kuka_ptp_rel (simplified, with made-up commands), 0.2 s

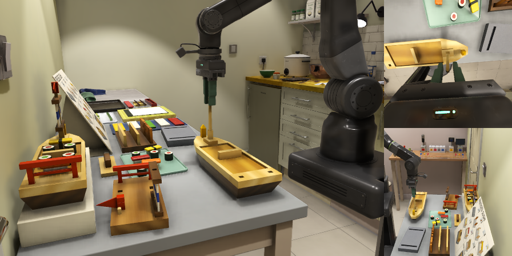R joints -67 20 97 0 62 -17, 275 345 187, 0 1 -100, 99 -10 0, 24. Torso joints 479. Base. Camera -535 784 337, 88 -41 -25, -43 -90 -3

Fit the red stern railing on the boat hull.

PTP_REL {A1 -0.15, A2 -1.83, A3 -2.55, A4 -0.01, A5 4.40, A6 0.15}
